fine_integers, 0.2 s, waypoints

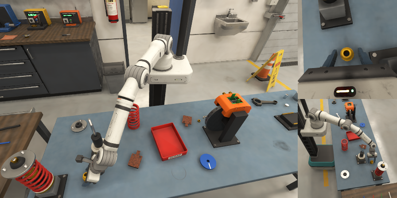R 731 -401 762, 4 -58 -81, -100 -6 0, 62. Base. Camera 1017 -105 1528, -74 1 -67, 1 100 1
73133,-40142,76169,19316,-18133,6234,6166,0,0,0

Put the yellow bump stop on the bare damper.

73126,-40139,76163,19319,-18135,6238,2410,22,0,0
